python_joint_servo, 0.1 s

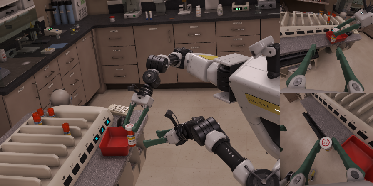R joints 117 98 -78 132 -58 -4 -72, 506 -470 178, 69 22 -69, 31 -95 0, 39. L joints 94 -1 -68 102 -46 -35 -92, 497 -283 194, 32 -85 -42, -94 -35 0, 75. Torso joints 495. Camera 1217 996 1030, -43 -81 -39, -85 51 -12
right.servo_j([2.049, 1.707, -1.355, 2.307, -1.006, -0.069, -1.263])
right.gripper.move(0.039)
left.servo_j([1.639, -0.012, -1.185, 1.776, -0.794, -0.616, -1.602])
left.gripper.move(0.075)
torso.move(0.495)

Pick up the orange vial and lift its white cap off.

right.servo_j([2.021, 1.600, -1.351, 2.281, -0.978, -0.081, -1.276])
right.gripper.move(0.001)
left.servo_j([1.594, -0.073, -1.248, 1.664, -0.634, -0.646, -1.728])
